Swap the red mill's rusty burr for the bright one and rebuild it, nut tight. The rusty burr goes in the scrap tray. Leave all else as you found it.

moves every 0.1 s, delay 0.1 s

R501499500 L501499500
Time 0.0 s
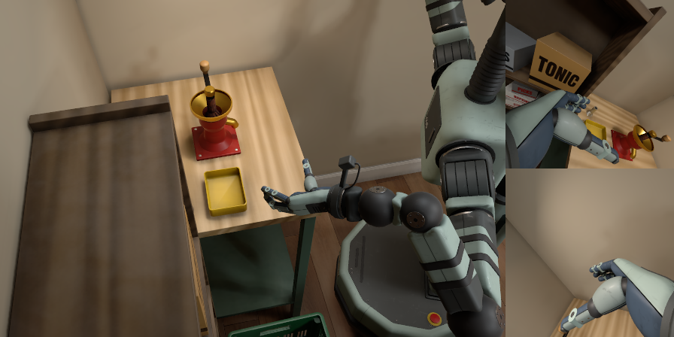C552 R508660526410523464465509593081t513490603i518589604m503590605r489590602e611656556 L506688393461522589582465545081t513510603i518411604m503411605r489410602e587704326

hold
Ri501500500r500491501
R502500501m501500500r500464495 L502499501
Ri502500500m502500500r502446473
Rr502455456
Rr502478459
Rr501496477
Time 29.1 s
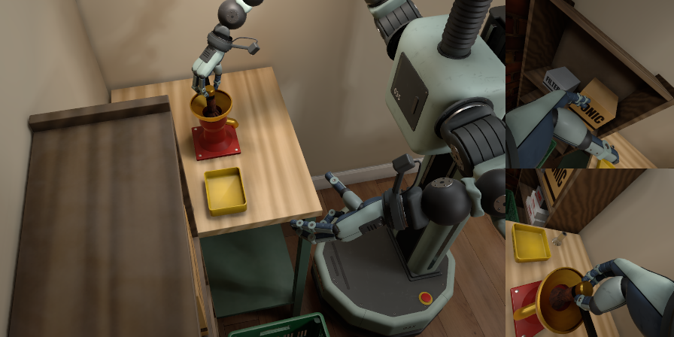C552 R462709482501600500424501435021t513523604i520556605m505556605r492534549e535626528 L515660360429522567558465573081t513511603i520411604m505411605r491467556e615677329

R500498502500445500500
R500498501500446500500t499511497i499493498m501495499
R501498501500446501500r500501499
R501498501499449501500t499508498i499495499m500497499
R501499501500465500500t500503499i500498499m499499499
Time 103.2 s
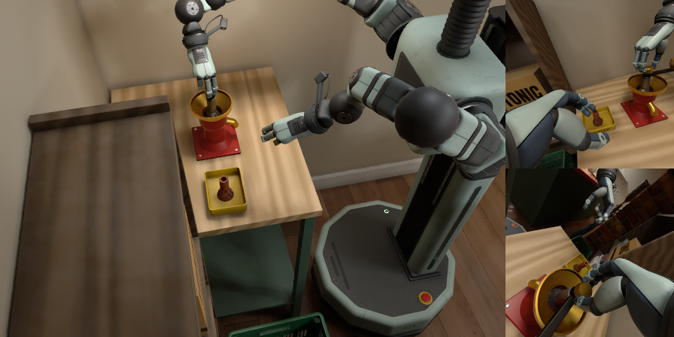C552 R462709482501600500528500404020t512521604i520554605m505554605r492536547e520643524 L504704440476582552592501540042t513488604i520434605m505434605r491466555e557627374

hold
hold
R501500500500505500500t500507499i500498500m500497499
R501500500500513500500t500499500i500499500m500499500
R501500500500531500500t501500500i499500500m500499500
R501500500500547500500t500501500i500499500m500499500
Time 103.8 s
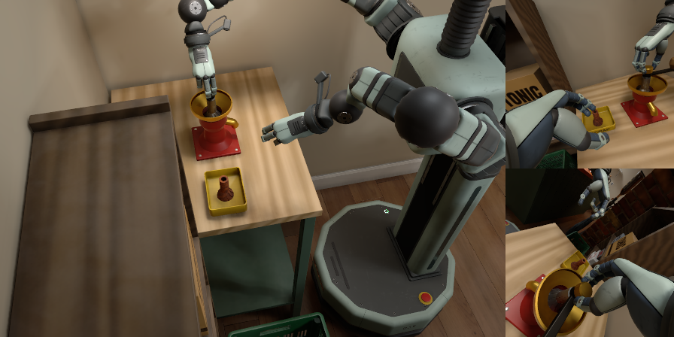C552 R462709482501600500515500401022t512520605i520555605m505555606r492536547e521642525 L504704440476582552592501540042t513488604i520434605m505434605r491466555e557627374

R501500501500555500500
R502499501500556500500t500502500i500499500e525472504
R501500500500556500500
R501500500500556501500i499499499m500497499
R501500500500556500500
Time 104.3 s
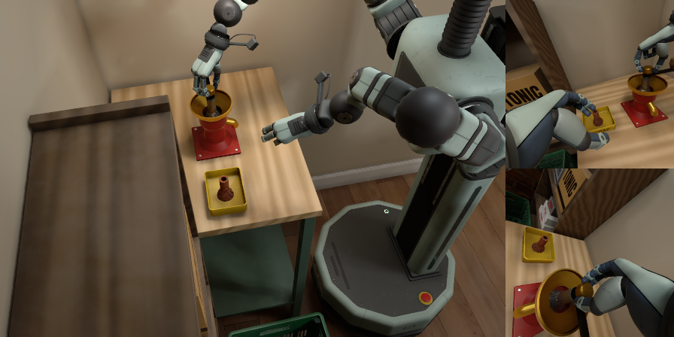C552 R462709482501600499425500433023t512520605i520555606m506557606r492536547e534626528 L504704440476582552592501540042t513488604i520434605m505434605r491466555e556627374

R501500500500557500500t501502499m500496498
R501500499500557500500t501501499i499497499m499495498
R502500499501557500500m499494498
R502499499500556500500t500502500i500499500m499496499r500498508
R502499499500557500500t500508499i500497500
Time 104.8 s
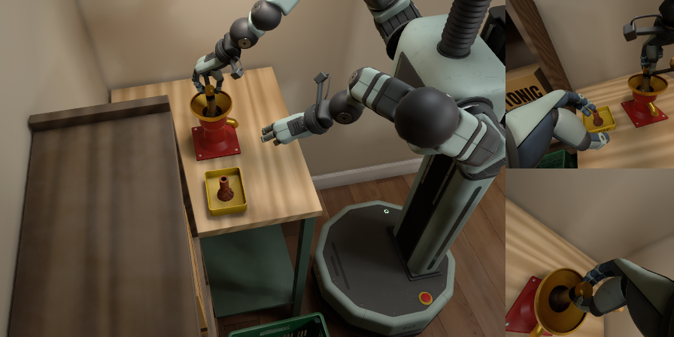C552 R462709482500600500404500529023t513521604i519556605m505556606r492536547e537619506 L504704440476582552592501540042t513488604i520434605m505434605r491466555e556627374

R502500499500557499500t500513498i500495499m500494498r500499504
R501500498500554500500t501512497m500495498r500501499
R501501497499535500500t501503499i500499499m500499500
R501501498499512500500t502498500i499501500m500502501r500500498
R501500500500482500500t503497500i499501500m500502500
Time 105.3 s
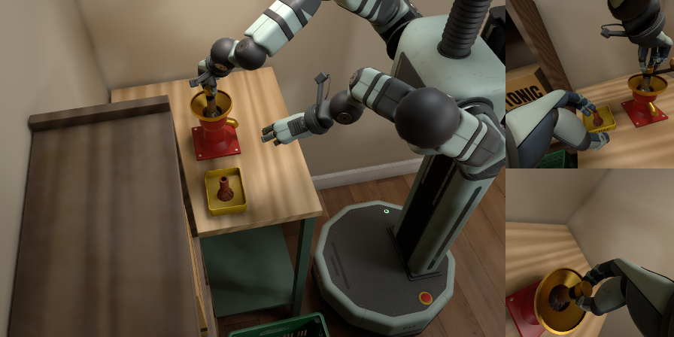C552 R462709482500600500457500590021t510523604i520556605m505556605r492535551e531631482 L504704440476582552592501540042t513488604i520434605m505434605r491466555e556627374

R501500500500457500500t502497500i500501500m500502500
R502499499500445500500t501497500i500502500m500502500
R502499499500443500500t500496500i500503500m500504500
R501499500500443500500t500497500i500503500
R501499500500444500500t500499500i500503500m500503500
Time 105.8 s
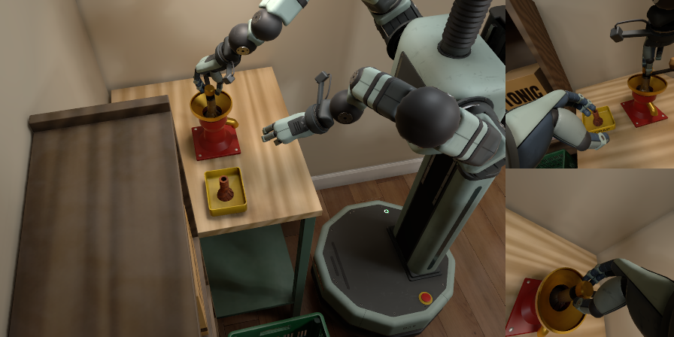C552 R462709482500600500408500540028t512518604i520559605m505559606r492534550e536621499 L505704440476582552592501540042t513488604i520434605m505434605r491466555e557627374

R501500501500443500500m500502500r500500503e501506558
R501500501500443500500r500500504
R500499501500444500500
R500499500500443500500r500500503
R501499500500443500500
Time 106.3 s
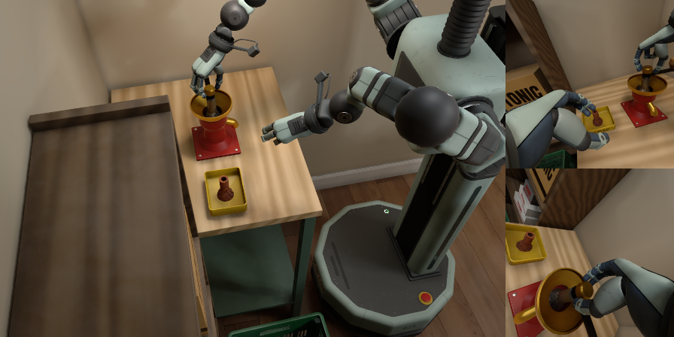C552 R462709482501600500424501435032t512517604i520562605m505562606r492534554e536623525 L504704441476582552592501540042t513488604i520434605m505434605r491466555e556627374

R501499500500443501500
R501499499500443501500
R501500499500443500500t500501501i500498500m500497500
R502500499501443500500t500504501i500495500m500494500
R502500500501448500500i500495500
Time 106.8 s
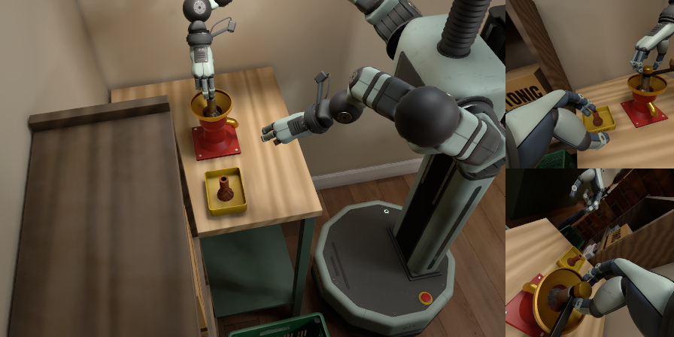C552 R462709482500600500508500400032t512517604i520562605m505562606r492534555e523639526 L504704441476582552591501540042t513488604i520434605m505434605r491466555e556627374

R503499500500469500500t500502500i500499500m500498500
R503499500500494500500t500507498i500497499m500496498r500500499
R503498499500523500500t501512497i500494499m500494498r500500497
R503498500500544500500t501516495i499492498m500492497
R503498500500555500500e530457517
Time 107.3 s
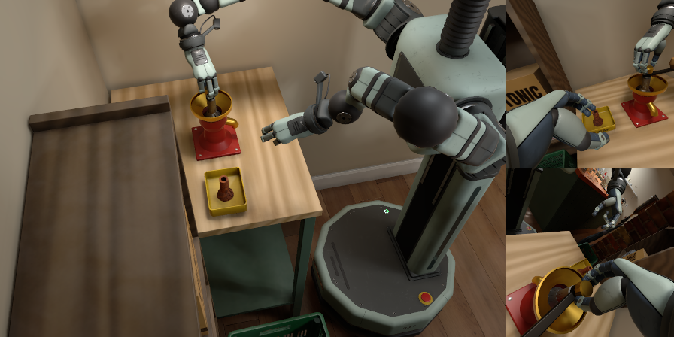C552 R462709482500600500534500406020t511522604i520556605m505554605r492534554e518648522 L504704441476582552592501540042t513488604i520434605m505434605r491466555e557627374

R503498500500557499500t504515496r500500498
R503498499500556500500r500500498
R502498499500557500500r500500498
R503498499500557500500r500500498
R503498498500557500500t505513497r500500498
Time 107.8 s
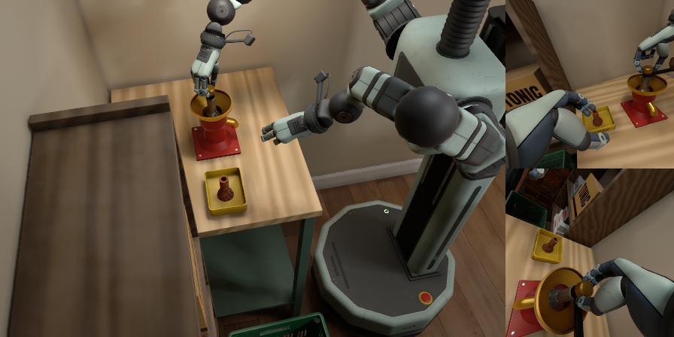C552 R462709482501600500439500421019t511523604i520556605m505554605r492534551e532628528 L504704441476582552592501540042t513488604i520434605m505434605r491466555e557627374

R502498498500557500500t505512497m500495498r500500498
R502498497500556500500t505511497r500501498
R502498497500556501500i499495499
R502498497500556501500
R501498497500556501500t504510498m500495499r500501499
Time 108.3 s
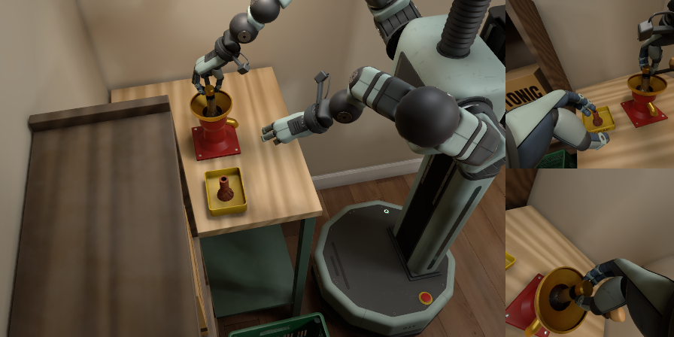C552 R462709482501600500400501510020t512523604i520556605m505555605r492535548e538620511 L504704441476582552592501540042t513488604i520434605m505434605r491466555e557627374

R501498497500557500500
R500498498500557500500m500496499
R500498498500553501500t504509498i500495499
R501498497500535501500t504507498i500496499m500497499
Rt504505499i500497499m500498499r500500501
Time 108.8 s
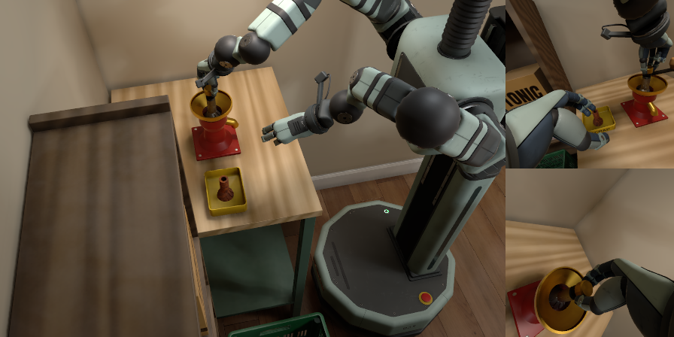C552 R462709482500600500450501587020t512523604i520556605m505555605r492536547e532629484 L504704440476582552592501540042t513488604i520434605m505434605r491466555e557627374

R500498498500503501500t503503499i500497499m500498499
R500498499t503504499i499496499m500496499r500499502
Rt503508498i499494499m500495498
Rt503507498i499495499r500500501
R501498499500502500500t501502500i500498500m500499500r500501499
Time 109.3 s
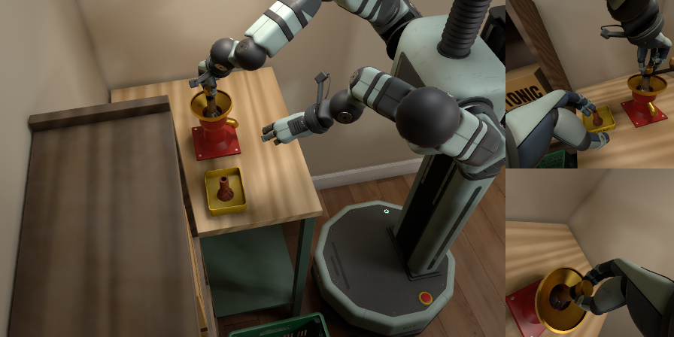C552 R462709482500600500456500590021t512523604i520557605m505556605r492535549e531632481 L505704441476582552592501540042t513488604i520434605m505434605r491466555e557627374

R501498500500500500500t500499500i500501500m500501500
R500498500500480501500
R501498500500457501500t500499500i500501500m500501500
R502498500500446501500t500499500i500502500m500501500
R502498501500443500500t500497500i500504500m500503500
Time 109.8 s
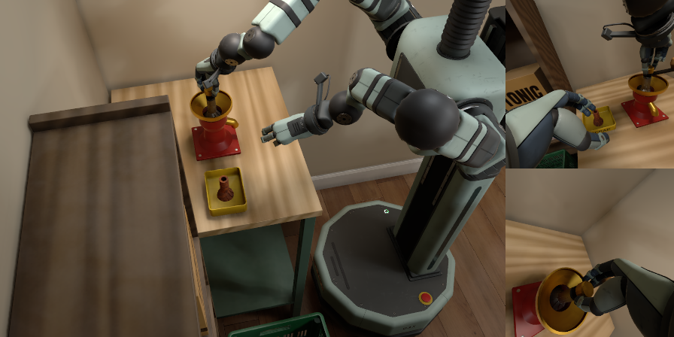C552 R462709482500600500432500574024t512521604i520558606m504558606r492536548e534626488 L504704440476582552592500540042t513488604i520434605m505434605r491466555e557627374

R501499501500444500500t500496500m500504500e508487556
R501499500500444500500i500502500
R501500500500443500500t501497500r500499503
R501499501500444500500m501500500r500499504
R500499501500444501500r500499505
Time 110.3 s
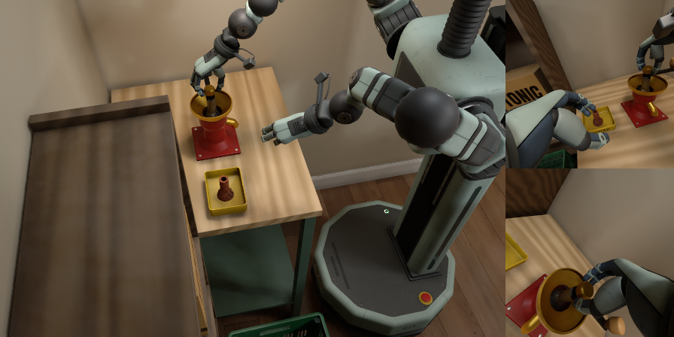C552 R462709482501600500402501480032t512518604i520562606m504562606r492536548e538620516 L504704440476582552592501540042t513488604i520434605m505434605r491466555e556627374

R501499501500443501500r500499504
R501500500500442500500r500499504
R500500500500443500500
R500500499501444501500
R502499499501444501500t500501501i500497500m500497500
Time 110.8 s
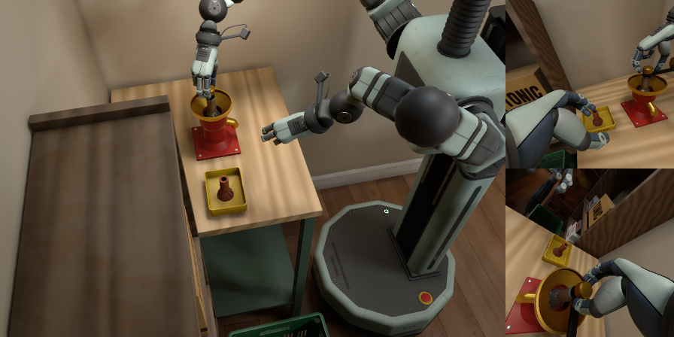C552 R462709482501600500467500405033t512517604i520562606m505562606r492534555e530631528 L504704441476582552592501540042t513488604i520434605m505434605r491466555e556627374

R503499498500443500500t500505501i500494500m500494500
R502500499500447499500t500505500
R502500501501468499500t500503499i500498499m500498499
R502499500501495500500t500507498i500497499m500497499r500500499
R503497499500523500500t501510497i499495498m500496498r500500497
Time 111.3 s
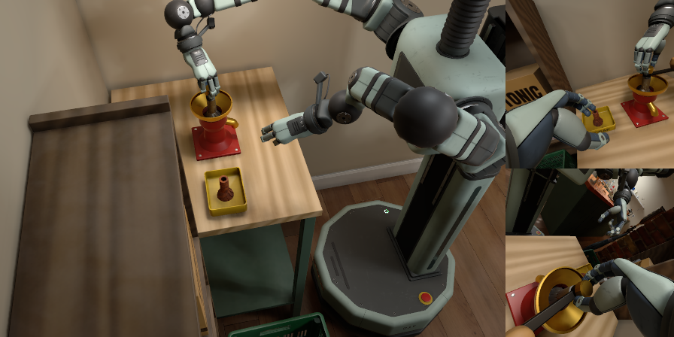C552 R461709482500600500553500415024t513521604i520557605m505557605r492534556e515652520 L504704440477582552591500540042t513488604i520434605m505434605r491466555e557627374

R503498500500544500500t501514497i499493499m500494498
R503498500500554500500e530456517
R503498500500557500500t503514497m500495498r500500498
R503498499500557500500t504514496i499494498m499494498r500500498
R502498499500557500500t505513497r500500498
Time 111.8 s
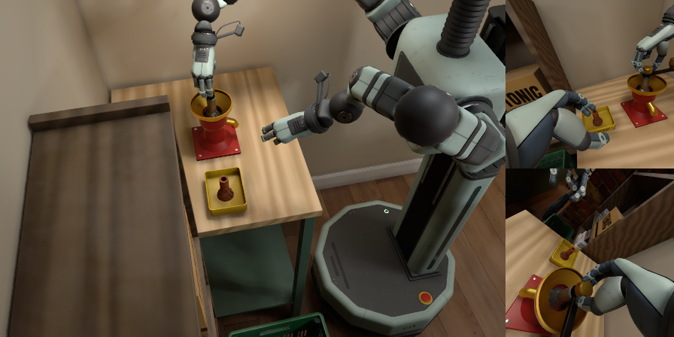C552 R462709482501600500485500401020t510523604i520556605m505555605r492534552e527634527 L504704441476582552592501540042t513488604i520434605m505434605r491466555e557627374

R503498499500556500500t505510497m500495498r500500498
R503498499500556501500i500495499m500496499r500500498
R502498498500556500500t504511497i500494498m500495498r500500498
R502498498500557500500t504512497i499493498m500494498r500501498
R502498497500557500500i499492498
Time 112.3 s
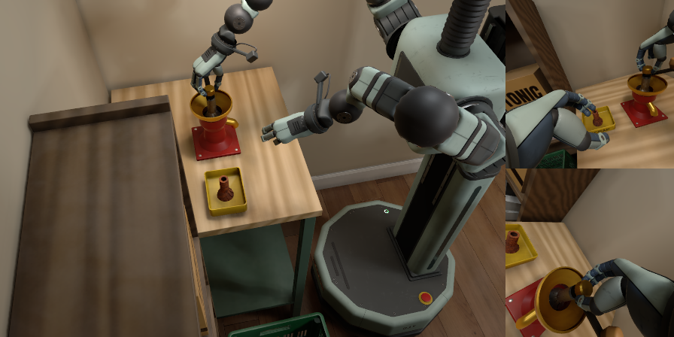C552 R462709483501600499405501470020t512523604i520556605m505555605r492534549e537621521 L504704441476582552592501540042t513488604i520434605m505434605r491466555e557627374

R502498497500556501500
R501498497500557501500r500501499
R501498498500556500500
R500498498500556500500
R500498498500553501500t503510498i499495499m500496499
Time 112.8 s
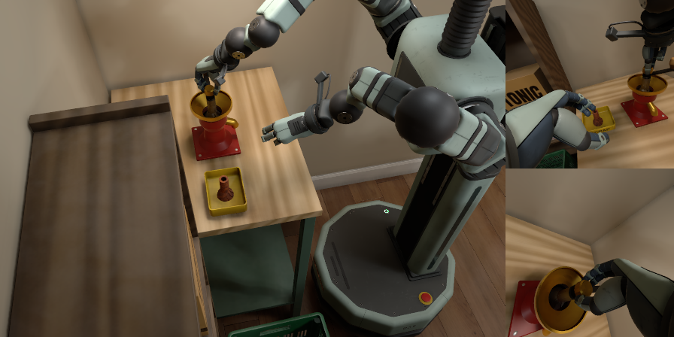C552 R462709482501600499423501564020t512523604i520556605m505555605r492536547e535622494 L504704440476582552592501540042t513488604i520434605m505434605r491466555e556627374

R501498498500537501500t501504500i500499500m500499500
R501498498500514501500t501500500i500501500m500501500
R500498500500483500500t501499500i500501500
R501498500500458500500m500501500
R502499500500446500500t501499500i500501500
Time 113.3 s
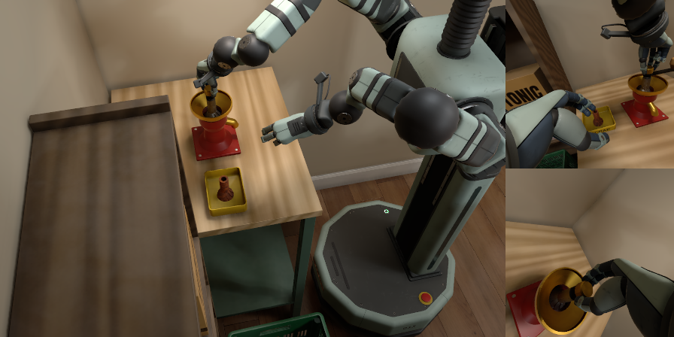C552 R462709482500600500447500585023t511521605i520557605m505557605r492536547e532629484 L504704440476582552592501540042t513488604i520434605m505434605r491466555e556627374

R502499499500443501500t500497500i500503500m500503500
R501499499500443501500i500504499m500504499
R501499500500443500500t500497500
R501499501500444500500i500502500r500499501
R501499501500444500500r500499504
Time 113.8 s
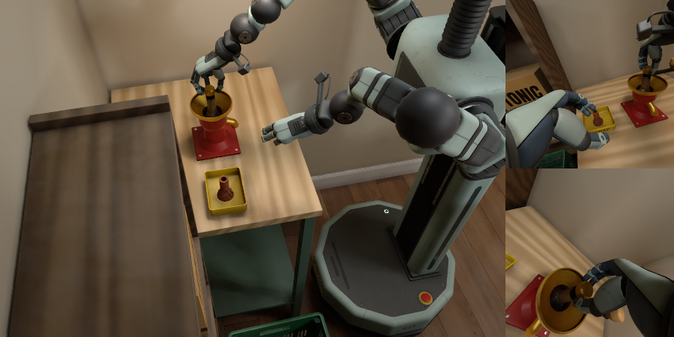C552 R462709482501600500400501500030t512518605i520561605m505561605r492536547e538619510 L504704440476582552592501540042t513488604i520434605m505434605r491466555e556627374

R500499501500443500500t501499500m500500501
R500500500500442500500m500500501r500499505
R501500500500443501500r500499505
R501499499500442501500
R501499499500443500500
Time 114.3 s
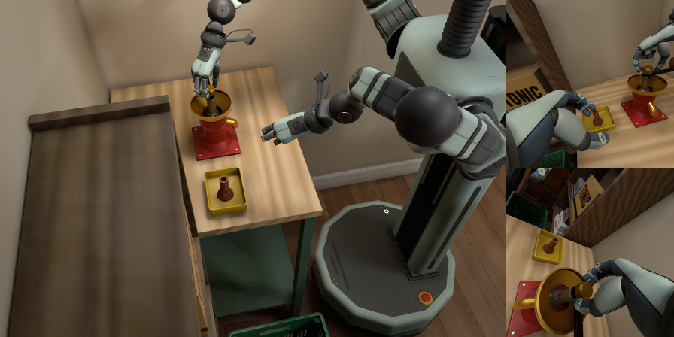C552 R462709482500600500457500410032t513517605i520562605m505562605r492534554e532628527 L504704441476582552592501540042t513488604i520434605m505434605r491466555e556627374

R501500499501443500500t500502500i500498500m500498500
R502500499501443500500t500505500i500495500m500495500
R502499499500447500500m500495500
R502500500500469500500t500504500i500495500m500496500
R503499500500494500500t500503499i499500500m500499499
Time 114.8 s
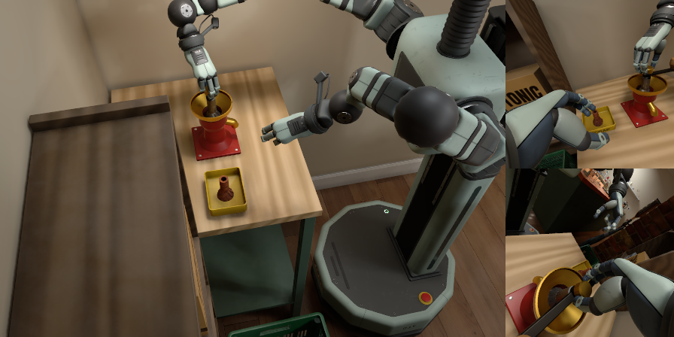C552 R462709482500600500551500414025t513520605i520558605m505557605r492534555e517649521 L504704440476582552591501540042t513488604i520434605m505434605r491466555e556627374

R504498499500523500500t500508498i499498499m500498498r500500498
R503498500500544500500t501513496i499496498m500496497
R503498500500555500500r500500497e530455516
R502498499500556500500t503514497i499495499m500494499
R502497499500557500500t503513497r500500498
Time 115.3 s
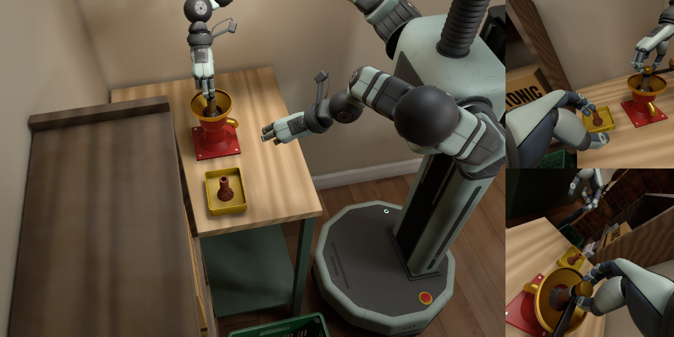C552 R462709482501600500495500400021t511523604i520556604m505556604r492534553e524638525 L504704441476582552592501540042t513488604i520434605m505434605r491466555e557627374

R502497499500557500500r500500498
R502498499500557500500t503513497i499494499m500493498r500500498
R502498499500556500500
R502498499500557500500r500500498
R502498498500557501500
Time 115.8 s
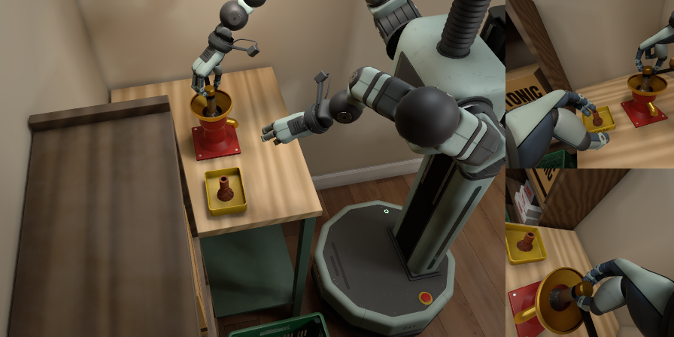C552 R462709482501600499413501451021t511523604i519556605m506556605r492534550e536623524 L504704441476582552592501540042t513488604i520434605m505434605r491466555e557627374

R502498498500557501500
R501498498500556500500r500501498
R501498499500557500500
R501498499501557501500
R501498500501557501500
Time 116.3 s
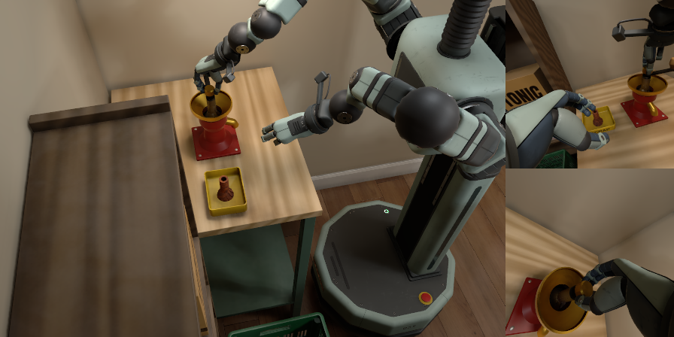C552 R462709482501600499412501548021t512523604i519556605m506556605r492535547e537620499 L504704440476582552592501540042t513488604i520434605m505434605r491466555e557627374

R501498500500553501500t503513496r499501500
R501499499500534501500
R501498499500514501500
R502498500
hold
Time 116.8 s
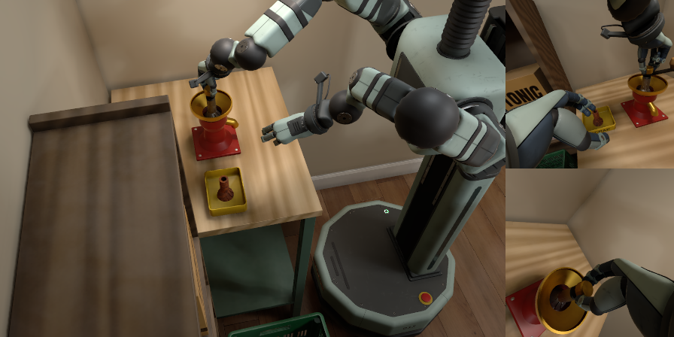C552 R462709482500600500455500589021t512523604i519556605m506556605r491536547e531631481 L504704440476582552592501540042t513488604i520434605m505434605r491466555e557627374

Rt503510498i500495499r500501499
Rt503508498i500496499m499494498
Rt503509498i500495499
R501499499500501500500t501505499i499498499m500497499
R501499499500503500500t499500500i499500500m501500500r500499501
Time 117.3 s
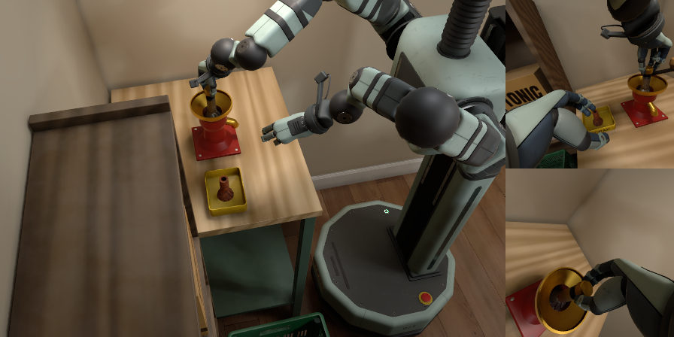C552 R462709482500600500455500590021t513523604i520557605m505556605r491537546e531631481 L504704440476582552592501540042t513488604i520434605m505434605r491466555e557627374

R501498500500491500500i500501500m501501500
R501498501500468500500t500499500
R502498501500450500500t500499500i500501500m500501500
R503499501500444500500t500499500i500502500
R502499501500443500500t500496500i500504500m500504500
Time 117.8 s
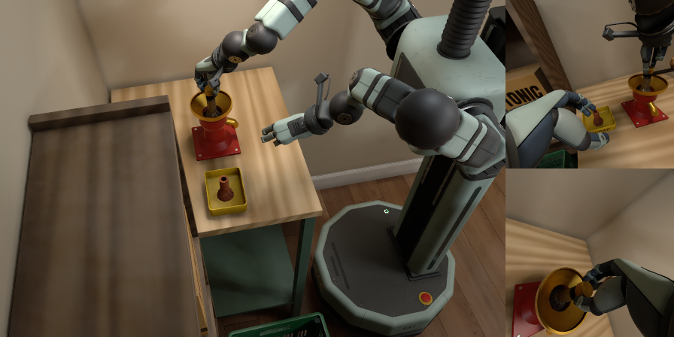C552 R462709482500600500425500566025t512521604i520558605m506558605r491536547e535624490 L504704440476582552592501540042t513488604i520434605m505434605r491466555e557627374

R501500500500444500500i500504500
R500500500500444500500i500502500e502501559
R500499500500443500500r500499504
R500499501500443501500
R501499501500443501500r501499505
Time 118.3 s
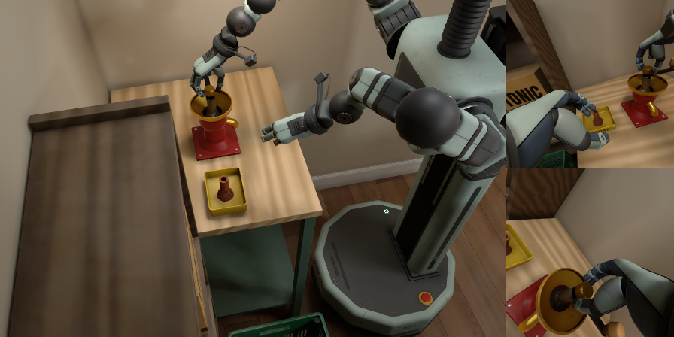C552 R462709482501600500408501461032t512517604i520562605m506562606r491535549e538620518 L504704440476582552592501540042t513488604i520434605m505434605r491466555e557627374

R501499501500443500500r501499505
R501499500500442500500
R501500499500442500500
R501500499500443500500
R502500499501444500500t500504500i500496500m500496500
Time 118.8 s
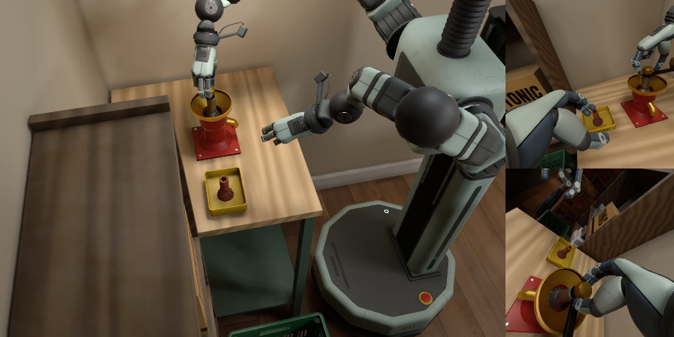C552 R462709482501600500477500403032t512517604i520562605m506562606r492534555e528633527 L504704441476582552592501540042t513488604i520434605m505434605r491466555e557627374

R502499499501444501500t500505500i500495500m500494500
R502499499500456500500i500495500
Ri500499500m499499500
R503499500500510500500t500506498i500498499m499499498r500500499
R503498500500535500500t501511497i499496499m499496498r500500497
